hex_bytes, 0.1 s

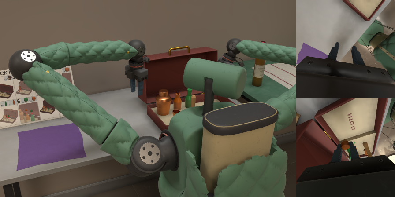R 384 783 1776, -39 92 -10, 26 0 -96, 24. L -54 714 1495, 0 100 0, 68 0 -73, 40. Base. Camera 956, 0 45 89, 100 0 0

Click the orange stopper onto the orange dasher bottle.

6D883D843809806815FFF800800800800800800A3F8008007FD
